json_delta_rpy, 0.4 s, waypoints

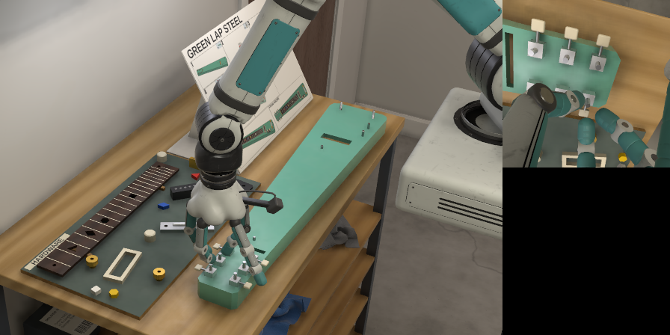R 447 264 95, 0 -1 -100, 66 75 -1, 18, tips 0 -16 146, 111 -36 131, 10 14 146, -10 14 146, -111 -36 131. Base. Camera -56 1243 976, 35 -77 -54, -90 -44 4

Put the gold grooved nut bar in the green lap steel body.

{"arm": {"position": {"x": 140.5, "y": -41.9, "z": 1.8}, "rotation": {"roll": -3.9, "pitch": 1.9, "yaw": 12.5}, "grip": 0.10, "thumb": {"thumb_x": 0.0, "thumb_y": -0.6, "thumb_z": 0.4}, "index": {"index_x": 2.4, "index_y": -0.6, "index_z": -2.4}, "middle": {"middle_x": -0.6, "middle_y": -0.7, "middle_z": 0.5}, "ring": {"ring_x": -0.1, "ring_y": -0.4, "ring_z": 1.0}, "little": {"little_x": -3.5, "little_y": -0.7, "little_z": -2.5}}}
